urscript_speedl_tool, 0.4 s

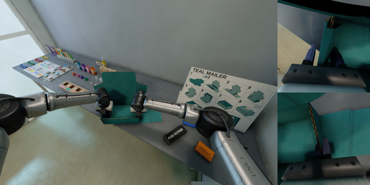R -1 562 347, -1 97 26, 100 0 3, 2. L -223 562 336, -14 99 -1, 99 14 3, 44. Head 0 47. Camera 1353, 0 73 68, 100 0 0

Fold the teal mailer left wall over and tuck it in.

speedl(in_tool([0.000, 0.000, 0.000, 0.00, 0.00, 0.00]), a=5) # right
rq_move(254) # right
speedl(in_tool([0.000, 0.000, 0.000, 0.00, 0.00, 0.00]), a=5) # left
rq_move(226) # left
set_head([0.00, 0.00])
